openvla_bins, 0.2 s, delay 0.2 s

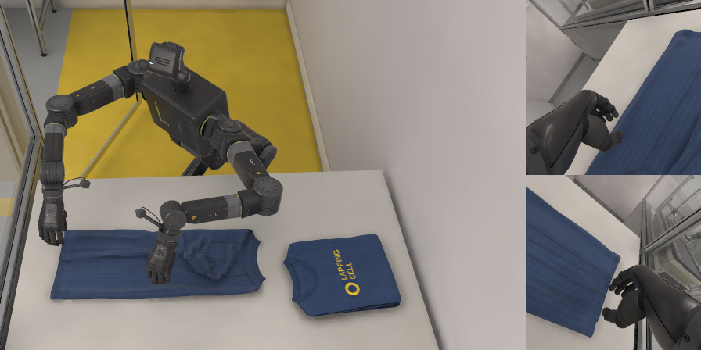R -659 196 1862, -8 62 78, 0 78 -62, 34, tips 15 22 124, 21 71 125, 4 71 125, -13 72 122, -27 74 110. L -322 298 1768, -4 53 85, 37 -78 51, 26, tips 15 -27 124, 21 -67 125, 4 -67 126, -12 -68 121, -28 -70 109. Base. Camera 2465, 8 -65 -76

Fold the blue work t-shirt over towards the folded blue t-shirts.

127 126 132 126 128 128 91 128 128 128 128 128 128 128 128 128 128 128 128 128 128 128 95 130 125 121 134 139 70 128 128 128 128 128 128 128 128 128 128 128 128 128 128 128 128 128 128
